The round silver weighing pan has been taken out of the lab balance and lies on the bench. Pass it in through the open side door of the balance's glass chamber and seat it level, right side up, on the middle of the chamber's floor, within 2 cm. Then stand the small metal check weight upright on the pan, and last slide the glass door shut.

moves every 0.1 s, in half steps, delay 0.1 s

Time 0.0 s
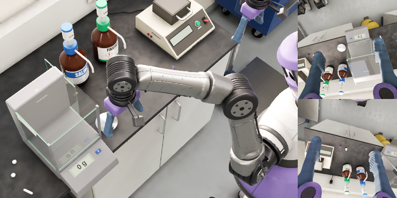C558 R583759479500600500430500429100e654737498 L489761397500600500430500429100e562737403

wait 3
L499502498500498500500
L499504496499496498500
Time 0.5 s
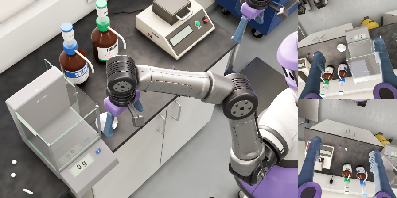C558 R583759479500600500430500429100e654737498 L489761397500600500430500429100e562737403

L498506494499494498500
L496508493499494498500e493504511
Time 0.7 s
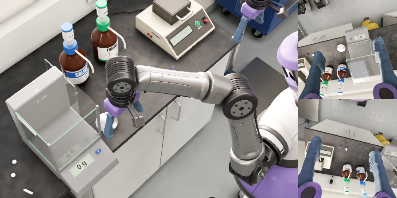C558 R583759479500600500430500429100e654737498 L489761396500600500431500427100e562737403

L496510493499492496500e491506513
L497512490497490497500e491506511
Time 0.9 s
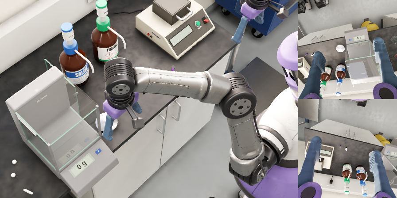C558 R583759478500600500430500429100e654737498 L488762395501600499433500425100e561737404

L496512489497488497500e491506513
L496512489497488497500e490508514
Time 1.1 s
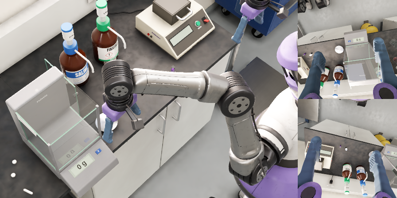C558 R583759479500600500430500429100e654737498 L488763394503600498437500423100e560738405

L496512487497486497500e490508514
L497514484497484497500e488510516
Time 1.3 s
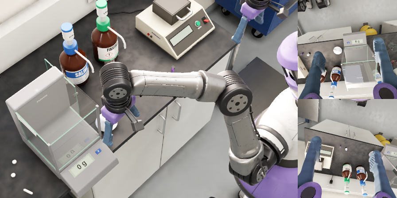C558 R583759479500600500430500429100e654737498 L487765393504600497440500420100e559739407

L497514484497482497500e487510519
L497514484497482497500e485512519
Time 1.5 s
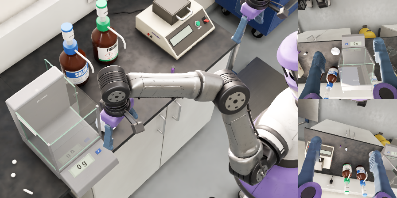C558 R583759479500600500430500429100e654737498 L487766391505600497446500416100e558740409

L497514482496482499500e486512521
L499514482494480500500e484514522
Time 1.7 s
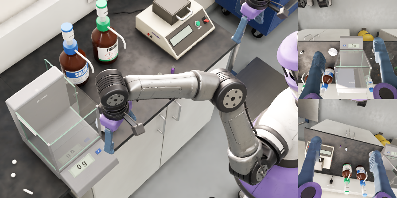C558 R583759479500600500430500429100e654737498 L487768389507600496452500412100e556741411

L500510481494478500500e482516522
L500510481494476500500e480516523
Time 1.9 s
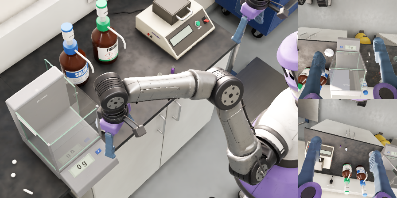C558 R583759479500600500430500429100e654737498 L487769387507600494459498409100e554743413

L500510479494476500500e479518525
L500508479492476500500e479520525
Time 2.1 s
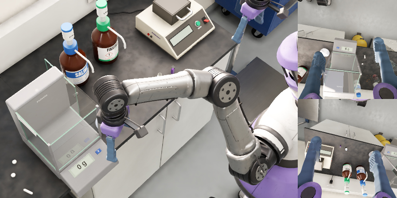C558 R583759479500600500430500429100e654737498 L487770385508599493468495405100e552745416

L500506481490474503500e479522527
L503502482491474505500e480526529
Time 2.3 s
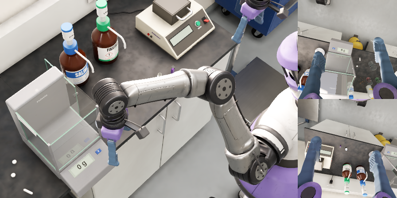C558 R583759478500600500430500429100e654737498 L487771383508599490477492403100e550747419

L505498484492474507500e480528529
L504496486490472507500e480528529
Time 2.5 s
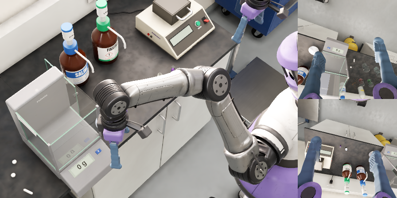C558 R583759479500600500430500429100e654737498 L487771381507599488488489401100e548749422

L505494488486472509500e480530531
L505492490486474510500e480534531
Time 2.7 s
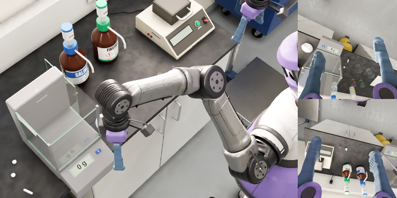C558 R583759478500600500430500429100e654737498 L488771379505599484499484401100e545752425

L506488494485476513500e480536531
L505484496484476515500e480538531
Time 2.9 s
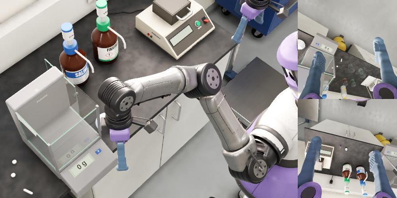C558 R583759479500600500430500429100e654737498 L488770378503598479509479403100e543756428

L506480498482476518500e478540530
L504480499481478519500e477544528
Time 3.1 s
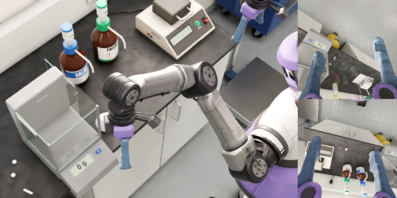C558 R583759479500600500430500429100e654737498 L489768378498596473520474405100e541760432

L501478496479480521500e476546524
L498476488475482522500e472548519
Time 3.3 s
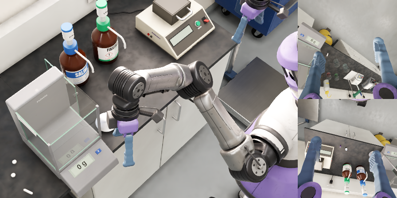C558 R583759479500600500430500429100e654737498 L489765378494594466530469410100e539765435

L495472478472482523500e466552512
L492468467465484523500e459556504
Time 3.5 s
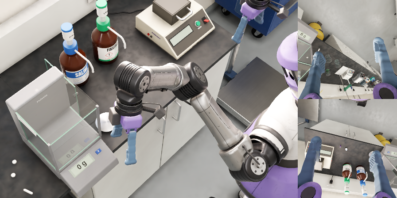C558 R583759479500600500430500429100e654737498 L489762376488589456539463416100e536771438

L492460454457488524500e453562496
L494448445450490522500e447566483
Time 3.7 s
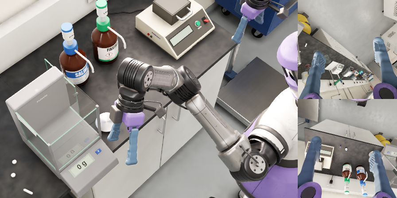C558 R583759479500600500430500429100e654737498 L488758372483580443547456424100e531777438

L497434442441490520500e446568475
L503418449432490517500e446576466
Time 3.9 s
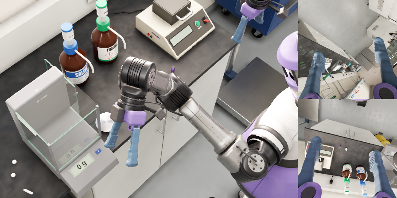C558 R583759479500600500430500429100e654737498 L488752366479566427554446436100e526784436

L510404465422490513500e445578456
L515392493417490509500e449580449
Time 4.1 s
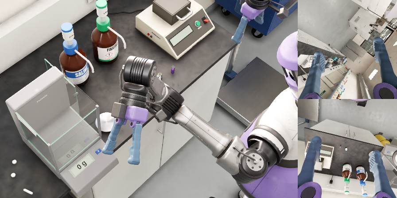C558 R583759479500600500430500429100e654737498 L488742361479542412560434454100e520792433

L515386529411490504500e452578439
L517388568403488498500e459584435
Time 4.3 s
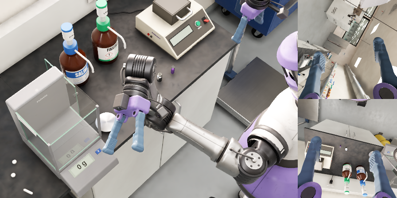C558 R583759478500600500430500429100e654737498 L490730361482511402563425480100e514800427

Re497506497 L518400605396480490500e463586421
L522422631395462480500e468584401
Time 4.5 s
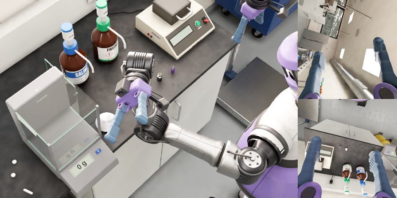C558 R583759478500600500430500429100e654737498 L492718371487474404562423512100e509809420

L534454630404438473500e475570391
L547484607418410473500e484560379
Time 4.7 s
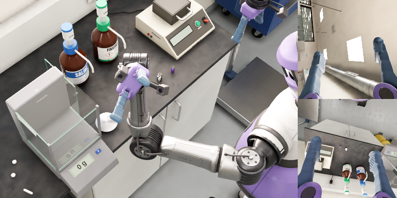C558 R583759479500600500430500429100e654737497 L494710386498440420550430551100e506818410

L561504582439382479500
L566516566458366492500
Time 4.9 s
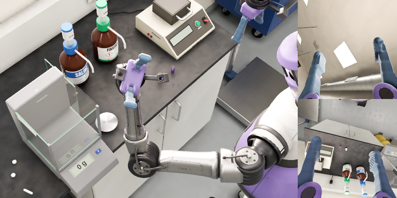C558 R583759479500600500430500429100e654737498 L500710397517420443518446582100e504824398

L564522558472364504500
L554530559484368515500e513500400
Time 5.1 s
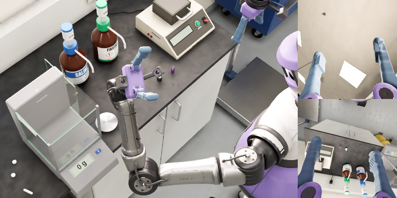C558 R583759479500600500430500429100e654737498 L507712404538413470473458587100e504827384

L540538563489370526500e518494409
L523546568490372535500e524488407
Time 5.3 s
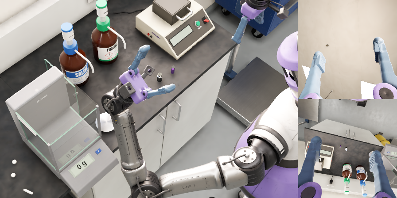C558 R583759478500600500430500429100e654737498 L512716412552415498437460567100e505827373

L504554568491376545500e529482410
L485562567489380554500e532478415
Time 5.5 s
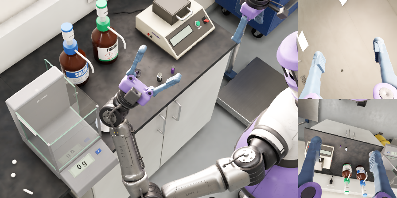C558 R583759479500600500430500429100e654737498 L514722419557423528419452533100e508826363

L469568562488386562500
L458572553486394569500
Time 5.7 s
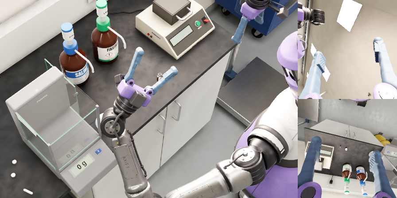C558 R583759478500600500430500429100e654737498 L511729427553437557423436499100e511824354

L450574541481406573500
L450574528475418577500
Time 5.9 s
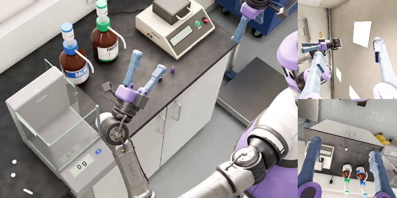C558 R583759479500600500430500429100e654737498 L504739433537458583456413476100e518818341

L460574519469434576500
L483570514464458567500
